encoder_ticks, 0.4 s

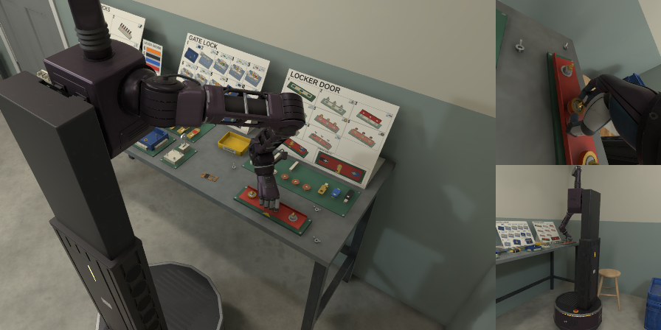R joints 73 38 -137 89 -100 70 12, 329 -302 823, 0 0 -100, -65 -76 0, 18, tips 14 18 90, 14 60 92, 5 36 62, -8 34 55, -18 33 50. Torso joints 807. Base. Camera -409 -734 1803, 59 42 -68, 58 -81 0
2879,2482,488,3060,909,2847,2179,18,14,18,90,14,60,92,5,36,62,-8,34,55,-18,33,50,807,0,0,2048

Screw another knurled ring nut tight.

2878,2486,491,3058,916,2846,2182,16,14,21,91,14,58,92,5,37,62,-8,34,56,-18,33,50,807,0,0,2048
